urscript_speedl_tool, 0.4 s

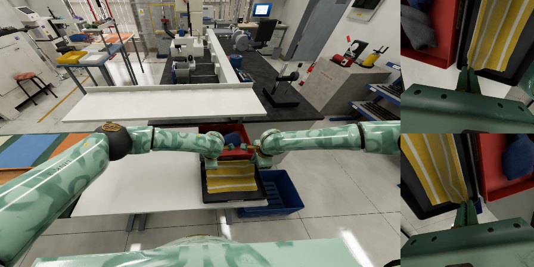R 262 570 337, 2 98 22, -5 -22 97, 3. L 42 569 326, 0 97 22, 5 22 -97, 3. Base. Head -3 48. Camera 686, 0 74 67, 100 0 0

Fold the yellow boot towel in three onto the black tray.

speedl(in_tool([-0.001, 0.018, -0.020, 0.06, 0.00, 0.00]), a=5) # right
rq_move(243) # right
speedl(in_tool([0.000, -0.016, -0.020, -0.06, 0.00, 0.00]), a=5) # left
rq_move(241) # left
set_base([0.000, 0.000, 0.000])
set_head([0.00, 0.00])
